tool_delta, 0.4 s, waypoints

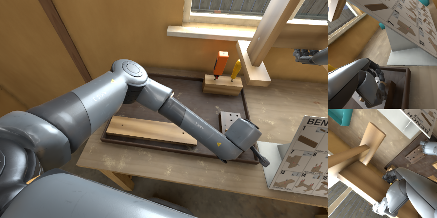R 443 217 416, 13 -1 99, 1 100 0, 63, tips 17 11 124, 28 91 125, 6 91 125, -17 91 121. L 317 574 247, 0 100 1, -80 1 -60, 0, tips 17 -35 107, 25 -54 109, 6 -45 63, -14 -42 57. Base. Camera 1464, 0 80 59, 100 0 0

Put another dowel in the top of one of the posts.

R498496498500500500485t505545486i497467496m500479496r500491500 L501501466500500500500t501496498i500506497m500500500r500501501 B500500500
